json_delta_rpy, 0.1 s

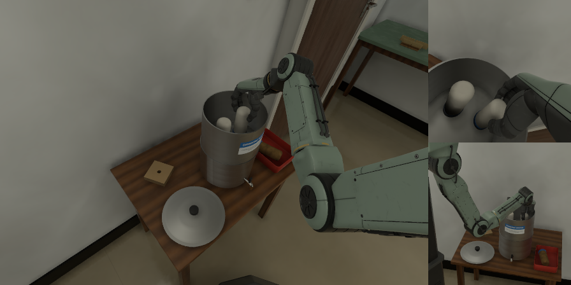R 670 -40 913, 1 0 -100, 94 33 1, 45, tips 21 24 148, 32 89 150, 7 88 150, -13 52 67. Base. Camera 101 247 1434, 64 -21 -74, -23 -97 7

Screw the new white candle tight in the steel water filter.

{"arm": {"rotation": {"roll": 0.1, "pitch": 0.1, "yaw": 7.2}, "grip": 0.50, "thumb": {"thumb_x": -0.2, "thumb_y": -2.7, "thumb_z": 0.0}, "index": {"index_x": -0.5, "index_y": 2.1, "index_z": 0.0}, "middle": {"middle_x": 0.0, "middle_y": 1.6, "middle_z": 0.0}, "ring": {"ring_x": 0.0, "ring_y": -1.0, "ring_z": 3.0}}}
